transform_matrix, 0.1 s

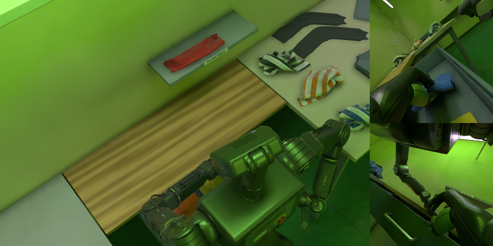R 124 -188 796, 73 51 -46, 38 25 89, 33, tips 15 23 125, 24 71 126, 6 71 125, -10 40 66, -22 39 60. L 288 -239 716, 0 -34 -94, 0 94 -34, 0, tips 17 -40 123, 23 -56 125, 6 -55 124, -10 -43 56, -22 -42 51. Base. Camera -325 439 2433, 46 -31 -83, -62 -79 -5
right matrix: -0.573 0.382 0.725 0.124 0.820 0.253 0.514 -0.188 0.013 0.889 -0.458 0.796; gripper: 0.033; thumb: 0.015 0.023 0.125; index: 0.024 0.071 0.126; middle: 0.006 0.071 0.125; ring: -0.010 0.040 0.066; little: -0.022 0.039 0.060
left matrix: -1.000 0.003 -0.003 0.288 0.004 0.939 -0.343 -0.239 0.002 -0.343 -0.939 0.716; gripper: 0.000; thumb: 0.017 -0.040 0.123; index: 0.023 -0.056 0.125; middle: 0.006 -0.055 0.124; ring: -0.010 -0.043 0.056; little: -0.022 -0.042 0.051
base: 0.000 0.000 0.000

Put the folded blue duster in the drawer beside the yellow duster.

right matrix: -0.573 0.383 0.725 0.125 0.820 0.253 0.514 -0.188 0.013 0.889 -0.458 0.796; ring: -0.010 0.040 0.065
left matrix: -1.000 0.003 -0.003 0.287 0.004 0.940 -0.342 -0.229 0.002 -0.342 -0.940 0.707; thumb: 0.018 -0.056 0.116; index: 0.022 -0.047 0.122; middle: 0.005 -0.047 0.120; ring: -0.010 -0.042 0.057; little: -0.021 -0.041 0.052
